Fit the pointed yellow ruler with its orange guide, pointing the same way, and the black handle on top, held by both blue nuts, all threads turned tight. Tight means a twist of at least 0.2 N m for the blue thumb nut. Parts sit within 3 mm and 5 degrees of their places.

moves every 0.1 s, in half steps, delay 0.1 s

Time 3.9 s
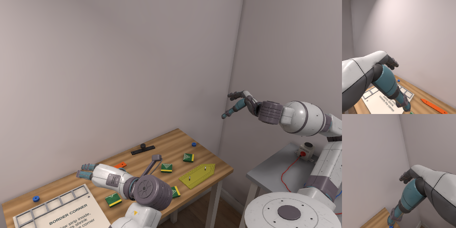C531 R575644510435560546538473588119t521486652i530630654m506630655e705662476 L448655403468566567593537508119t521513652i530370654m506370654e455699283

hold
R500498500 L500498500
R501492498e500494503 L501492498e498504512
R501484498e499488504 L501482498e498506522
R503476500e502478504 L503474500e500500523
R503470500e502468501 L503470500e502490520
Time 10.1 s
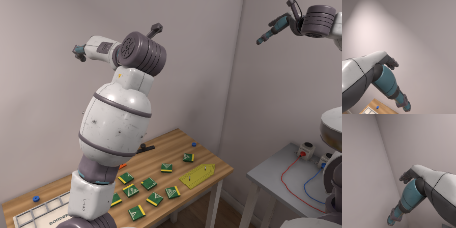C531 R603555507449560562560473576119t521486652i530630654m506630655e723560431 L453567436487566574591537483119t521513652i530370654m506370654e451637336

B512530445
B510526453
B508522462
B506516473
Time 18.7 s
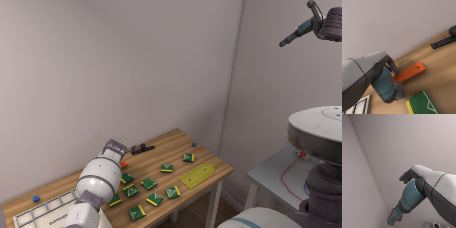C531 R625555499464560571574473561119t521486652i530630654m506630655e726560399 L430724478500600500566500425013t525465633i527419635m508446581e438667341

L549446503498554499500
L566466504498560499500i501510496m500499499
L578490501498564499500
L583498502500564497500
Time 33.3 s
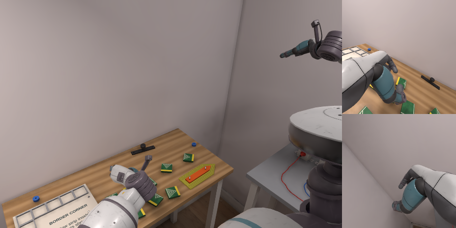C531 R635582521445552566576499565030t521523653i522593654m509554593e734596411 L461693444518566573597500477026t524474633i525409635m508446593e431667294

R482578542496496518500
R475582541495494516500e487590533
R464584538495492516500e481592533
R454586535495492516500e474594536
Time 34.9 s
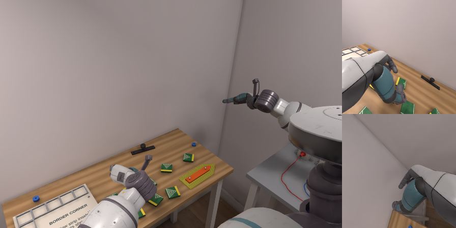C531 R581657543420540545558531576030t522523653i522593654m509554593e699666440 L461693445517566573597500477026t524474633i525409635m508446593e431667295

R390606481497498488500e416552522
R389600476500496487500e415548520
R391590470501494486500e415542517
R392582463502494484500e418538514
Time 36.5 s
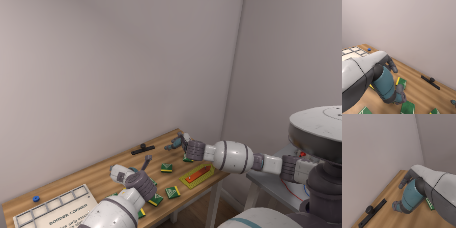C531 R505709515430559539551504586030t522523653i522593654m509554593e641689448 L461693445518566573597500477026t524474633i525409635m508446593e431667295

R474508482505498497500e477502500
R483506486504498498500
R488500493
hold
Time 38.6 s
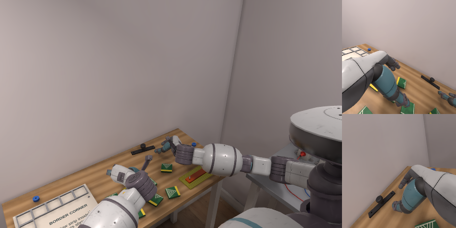C531 R490712513430560538548500588030t522523653i522593654m509554593e628690449 L462693445517566573597500477102t522504654i533383656m509380655e431667295

R414516534500498500500e411488493 Lt500490500i500507500m500511500
R432520528e428490491 Lt500490500i500509500m500511500
R455524521 Lt500490500i500510500m500511500
R476518514 Lt500490500i500510500m500511500
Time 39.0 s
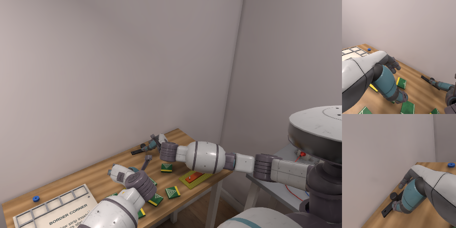C531 R473715520429560537547500588030t522523653i522593654m509554593e610687448 L461693445517566573597500477078t522491654i534391655m509395655e431667295

R487510507 Lt500491500i500510500m500511500
R495506503 Lt500491500i500510500m500506500
R497504500 Lt500491500i500511500m500505500
Lt500501500i500502500
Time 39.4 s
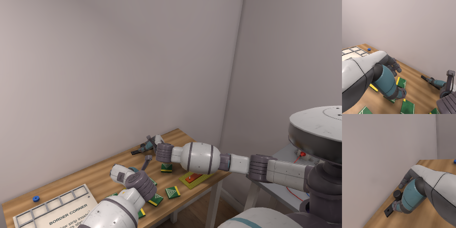C531 R470718522429560538547500588030t522523653i522593654m509554593e605687447 L461693445518566573597500477053t522479653i534403655m509408655e431667295

Lt500495499i500504499m500507499
Lt500499500i500503500m500502500
Lt500496500i500504500
Lt500495499i500503499m500502499
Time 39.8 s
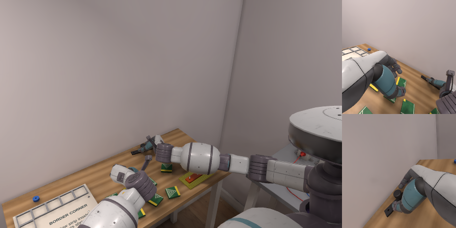C531 R469718522429560538547500588030t522523653i522593654m509554593e605687447 L461693445518566573597500477042t522474653i534410655m509413654e431667294

Lt500499500i500501500m500499500
Lt500499500
L500498500
hold
hold
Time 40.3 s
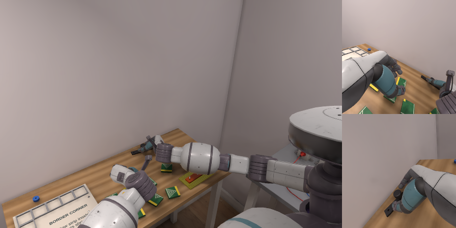C531 R469718522429560538547500588030t522523653i522593654m509554593e605687447 L461693445518566573597500477040t522472653i534412655m509412654e431667294

hold
Rt500504500i500498500
Rt500505500i500497500
Rt500505500i500497500
Rt500504500i500497500
Rt500503500i500497500
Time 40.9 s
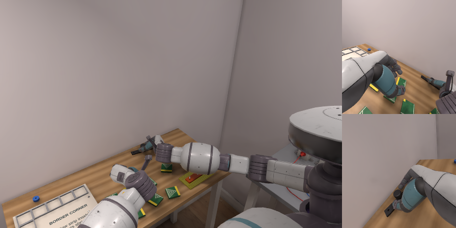C531 R469718522429560538547500588024t522528653i522590654m509554593e605687447 L461693445518566573597500477040t522472653i534412655m509412654e431667295

Rt499503500
Rt499503500i500497500
Rt500503500i500497500
Rt500504500
Ri500497500
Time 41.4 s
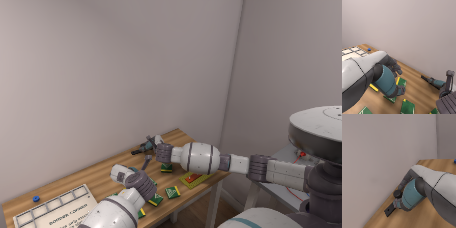C531 R469718522429560538547500588018t521532653i522586654m509554593e605687447 L461693445518566573597500477040t522472653i534412655m509412654e431667295

Rt500504500
Rt500503500i500497500
Rt500503500i500497500
Rt500504500
Rt500502500i500499500m500500499
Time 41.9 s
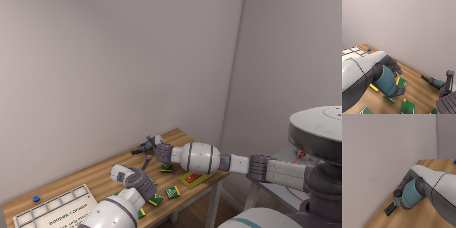C531 R469718522429560538547500588012t521537653i523583655m509554593e605687447 L461693445518566573597500477040t522472653i534412655m509412654e431667295

Rt501509497i501492498m500500497
Rt501515495i502485496m500499496
Rt502517495i503483496m500500496
Ri503483495m500500496
Rm500500496
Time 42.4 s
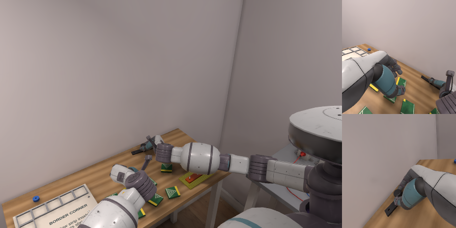C531 R469718522429560538547500588008t521539652i523582654m509554589e605687447 L461693445518566573597500477040t522472653i534412655m509412654e431667295

Rm500500496
Rm500500496
hold
R500486500t502517495m500500496
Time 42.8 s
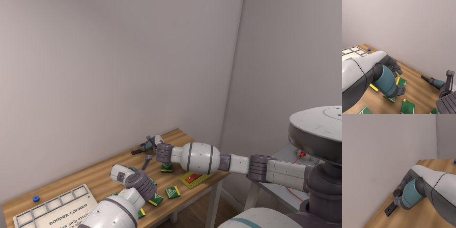C531 R469718522429560538547500588009t522539653i524581654m509554584e605687447 L461693445518566573597500477040t522472653i534412655m509412654e431667295

R502462497
R516438490e522482517
R536430480500498500500m500501498e547482525
R560442466500494500500e572494522
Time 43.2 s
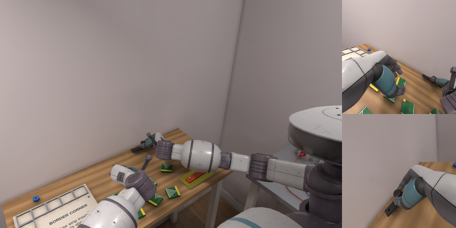C531 R470711521429560538547500588009t521539653i524581654m509554580e607686448 L461693445518566573597500477040t522472653i534412655m509412654e431667294

R577468451498494499500e591508511
R588488444500494500500e602514504
R590498441500494500500e604514498
R591502440498494499500e605512494
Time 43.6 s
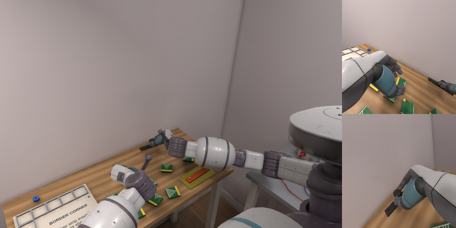C531 R484703512428560535544500590009t521539653i524581654m509555579e624686451 L461693445518566573597500477040t522472653i534412655m509412654e431667294

R590498439498492499500e603506493
R591500440e604502491
R591502440499494502500e602500487
R590500441499494502500e602494484
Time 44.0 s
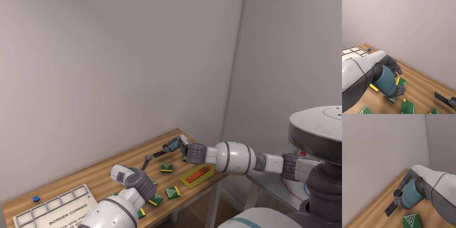C531 R503703500427560532540500592009t521539653i524581654m509555579e645688449 L461693445518566573597499477040t522472653i534412655m509412654e431667294

R591502440498492499500e603490483
R591500440498494499500e602486481
R591500440500494500500e601482478
R590500441500494500500e602476474
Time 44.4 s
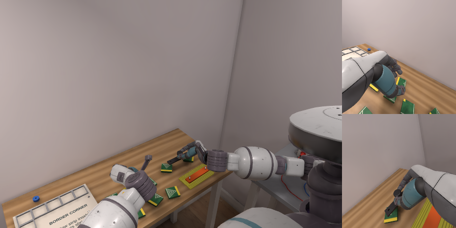C531 R521702487426560529536500593009t521539653i524581654m509555579e665686446 L461693445518566573597499477040t522472653i534412655m509412654e431667294

R590504441498492499500e602470471
R577510451e586474472
R552524467e559486478
R527528483500498500500
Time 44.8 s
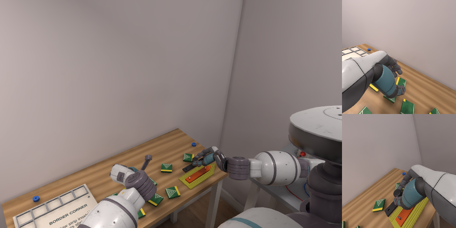C531 R539703475424560526533500594009t521539653i524581654m509555579e685681440 L462693445518566573597500477040t522472653i534412655m509412654e431667294

R508524493
R501514498
R500508500
hold
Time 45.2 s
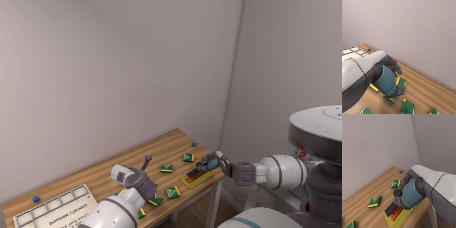C531 R542707473424560526532500595009t521539653i524581654m509555579e689681438 L461693445518566573597500477040t522472653i534412655m509412654e431667294

hold
hold
hold
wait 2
R499502502499498502500
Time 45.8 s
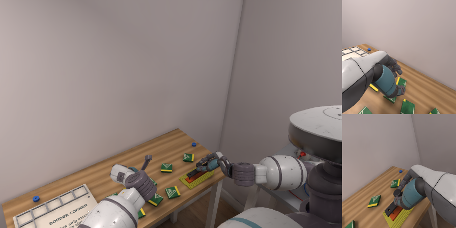C531 R542708473424560526532500595009t521539653i524581654m509555579e689681438 L461693445518566573597500477040t522472653i534412655m509412654e431667295

R499504504
R501508506499498502500t504517495i502484496m500501500
R501508506499498502500
R500506503
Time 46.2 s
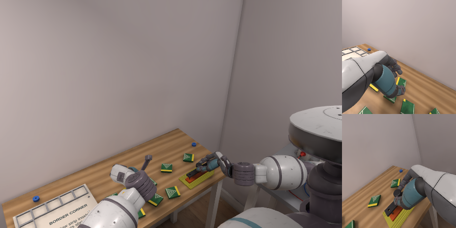C531 R542709474423560524531501595009t522539653i523582654m509556579e689681437 L461693445518566573597500477040t522472653i534412655m509412654e431667294

R502502501
R500504500
R500508500
R498512499
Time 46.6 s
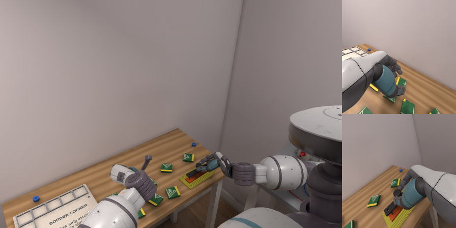C531 R542710474423559524530501595010t523538653i523582654m509556579e690681437 L461693445518566573597500477040t522472653i534412655m509412654e431667295

R500512500
R500514500
R502514501
R502516501
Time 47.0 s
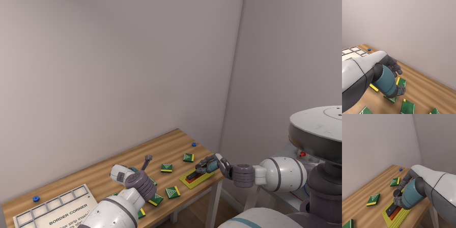C531 R542712474423559524530501595010t522538653i524581654m509556579e690682436 L461693444518566573597500477040t522472653i534412655m509412654e431667294

R502498501
hold
hold
hold
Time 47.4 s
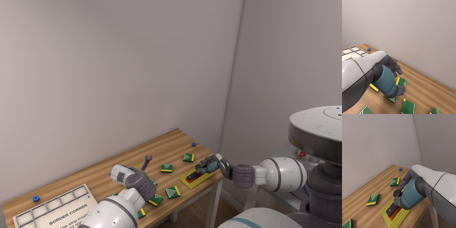C531 R542712474423559524530501595010t522537653i524580654m509556579e690682436 L461693445518566573597500477040t522472653i534412655m509412654e431667294

hold
hold
R502494501
R502488501
R502482501
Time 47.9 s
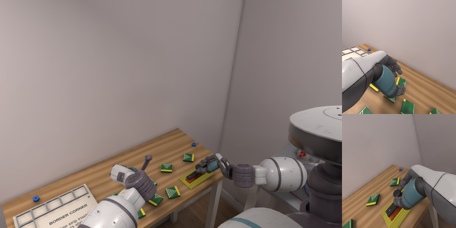C531 R542711474423559524530501595010t522538653i523581654m509556579e690682436 L461693445518566573597500477040t522472653i534412655m509412654e431667295

R500480500
R498482499
R498490499
hold
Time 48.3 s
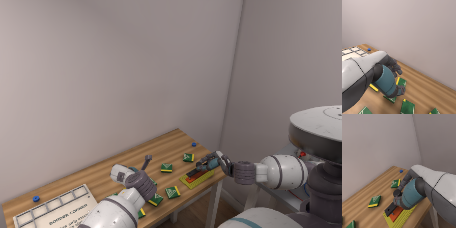C531 R542707474423559524530501595010t523538653i523581654m509556579e690681437 L461693445518566573597500477040t522472653i534412655m509412654e431667295

hold
Rt501518495
hold
hold
R502502501500498503500
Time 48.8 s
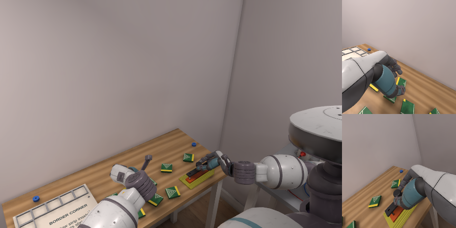C531 R542707474423559524530501595010t522538653i523581654m509556579e690681437 L461693445518566573597500477040t522472653i534412655m509412654e431667295

R503508502501494506500
R506510502501492506500
R506510502501492506500
R506508502501494506500
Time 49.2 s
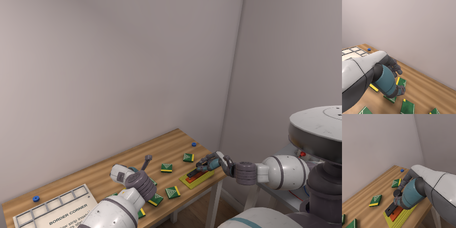C531 R543709475420557521526502596010t522538653i523581654m509556579e692680436 L461693445518566573597500477040t522472653i534412655m509412654e431667294

R503508500
R500506500
R500506500
R500510500e499498502
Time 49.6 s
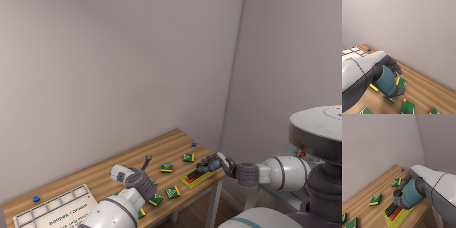C531 R543710475419555519524502597010t522538653i523581654m509556579e695679435 L461693445518566573597500477040t522472653i534412655m509412654e431667294

R500512500
R500514500
R500500500
L499500502
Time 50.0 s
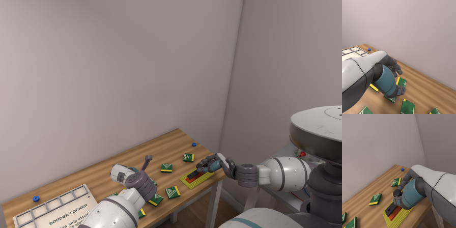C531 R543711474419555519524502597010t523538653i524581654m509556579e695679435 L462693444518566573597500477040t522472653i534412655m509412654e431667294

hold
hold
hold
hold
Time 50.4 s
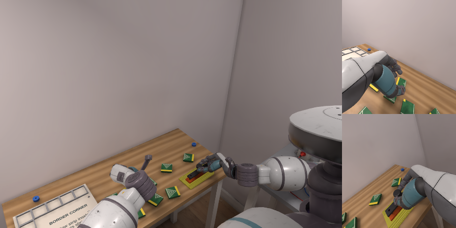C531 R543711475419555519524502597010t522538653i523581654m509556579e695679435 L461693445518566573597500477040t522472653i534412655m509412654e431667294

R499496502
R499492502
R500488500
R501486498
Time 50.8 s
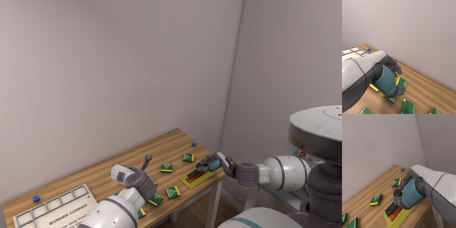C531 R543710475419555519524502597010t522538653i523581654m509556579e695679435 L461693445518566573597500477040t522472653i534412655m509412654e431667294

R500488500
R500494500
R500498500
hold
hold
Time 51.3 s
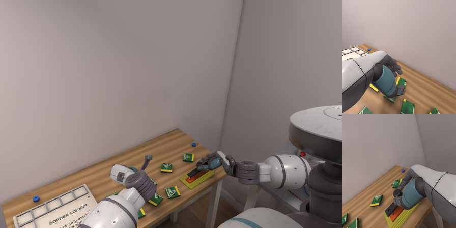C531 R543708475419555519524502597010t522538653i523581654m509556579e695678435 L461693445518566573597500477040t522472653i534412655m509412654e431667294

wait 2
R500502500500502500500
R498506499500504500500
R498510499499504502500
R498510499499504502500
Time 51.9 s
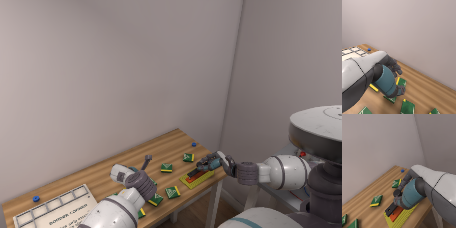C531 R543708475419555521526502597010t522538653i523581654m509556579e694679435 L461693445518566573597500477040t522472653i534412655m509412654e431667294

R498506499
R498504499
R500504500
R500508500
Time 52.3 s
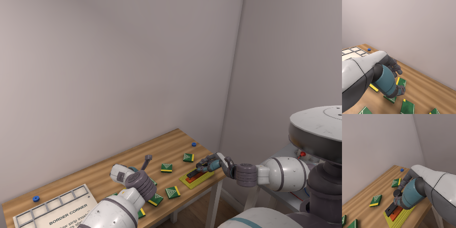C531 R543710474419555521527503596010t522538653i523581654m509556579e693681435 L461693445518566573597500477040t522472653i534412655m509412654e431667294

R500510500
R500512500
R502512501
R500514500e500498500
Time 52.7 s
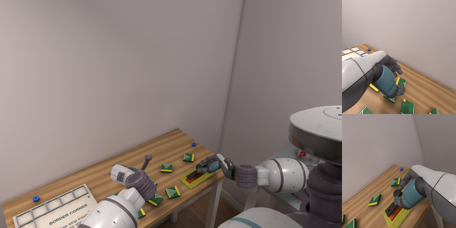C531 R543712475419555521527503596010t522538653i523581654m509556579e693682434 L461693445518566573597500477040t522472653i534412655m509412654e431667294

R501512498e499498502
R500512500
R500514500
R500508500
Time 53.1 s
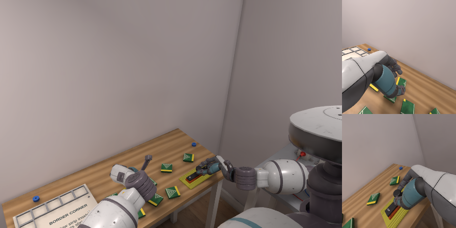C531 R543715475419555521527503596010t522538653i523581654m509556579e693682434 L461693445518566573597500477040t522472653i534412655m509412654e431667294

hold
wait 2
R500500500
hold
hold
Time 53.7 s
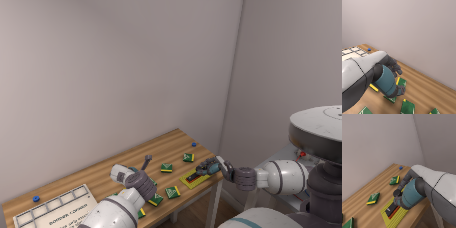C531 R543715474419555522527503596010t522538653i523581654m509556579e693682433 L461693445518566573597500477040t522472653i534412655m509412654e431667294

hold
Rt502515496i502486496
R500502500t501507498i501493498
Rt500499500i500501500
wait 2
Rt500499500i500501500
R500502500t500498500i500502500
Rt500493500i499506500m500499502
Rt499488500i498509500m500499507
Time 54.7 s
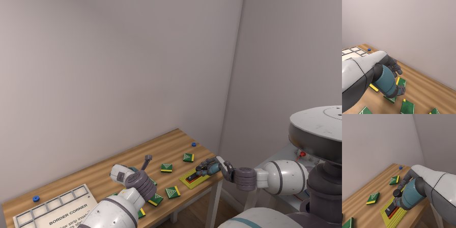C531 R543715474419555521527503596015t522535653i523584655m509556579e693682433 L461693445518566573597500477040t522472653i534412655m509412654e431667294

Rt499489500i498509500m500498509
Ri499505500m500499509
Ri500501500m500500507
hold
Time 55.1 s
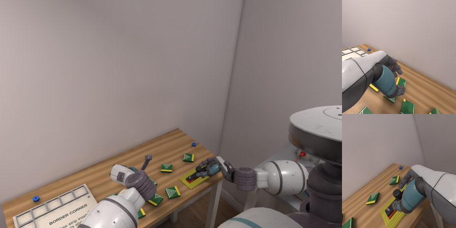C531 R543715474419555521527503596030t521524653i521594655m509554589e693682433 L461693445518566573597500477040t522472653i534412655m509412654e431667294

hold
hold
R500498500
R502494501m500500501
R506480499
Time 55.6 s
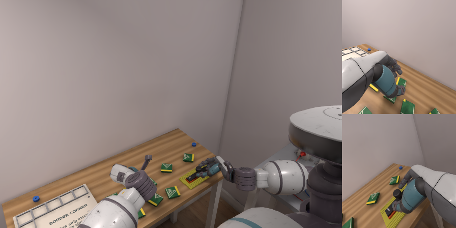C531 R543715474419555521527503596030t521523653i522593655m509554592e693682433 L461693445518566573597500477040t522472653i534412655m509412654e431667294

R510464497
R510444497e510472513
R506430499e505466519
R497430500
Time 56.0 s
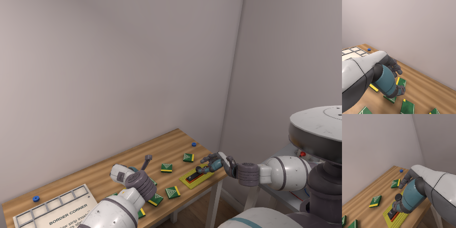C531 R545706474419555522527503596030t521523653i522593655m509554593e695679435 L461693445518566573597500477040t522472653i534412655m509412654e431667294

R488448503
R488470503
hold
hold
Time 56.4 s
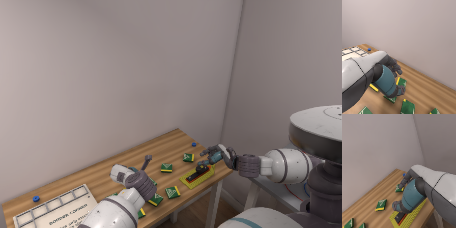C531 R543697474419555521527503596030t521523653i522593655m509554593e693676438 L461693445518566573597500477040t522472653i534412655m509412654e431667294

hold
Ri500501500
Rt500494501i501507501m499500508
Rt500482502i504518502m498509531
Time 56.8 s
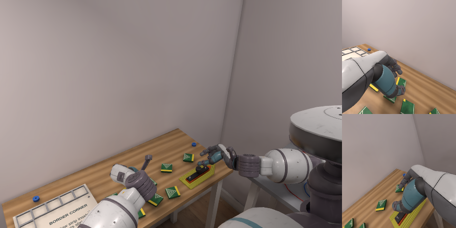C531 R543697474419555521527503596031t521523653i522594655m509554593e693676438 L461693445518566573597500477040t522472653i534412655m509412654e431667294

Rt501475501i508528500m498541554
Rt501474499i509524499m501567550
Rt500480497i507513499m502559527
Ri505508498m502537506
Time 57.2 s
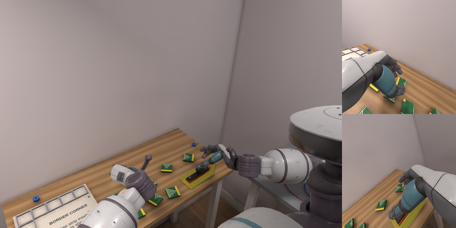C531 R543697474419555521527503596099t522495654i530624655m507605653e693676438 L461693445518566573597500477040t522472653i534412655m509412654e431667294

Rm501516500
Ri501504499
R498500512498498496500t500502501i500496501m500496500
R495504545497488485500t500505502i500492501m500490500
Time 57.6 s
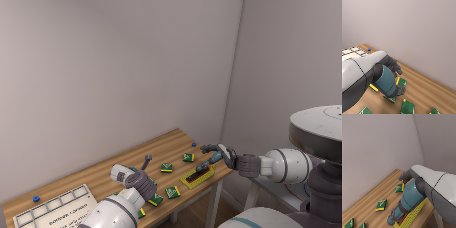C531 R543697474419555521527503596119t521487652i534630654m509629655e693676438 L461693445518566573597500477040t522472653i534412655m509412654e431667294

R495506577496476473500t500509501i500490500m500489499e501440537
R503506592496466463500t500510501i500495499m500490500e505418542
R510506597496460456500t500510500i500497498m500490500e498414544
R512502604499458453500t500510500i500496499m500490500e482422545
